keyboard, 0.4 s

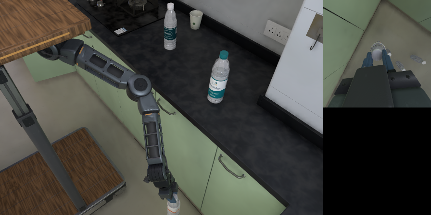R 42 1159 491, 30 95 -5, -16 0 -99, 30. Camera 1643, -1 74 67, 100 1 0

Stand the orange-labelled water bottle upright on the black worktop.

> a7 r90 w24 q2 x10
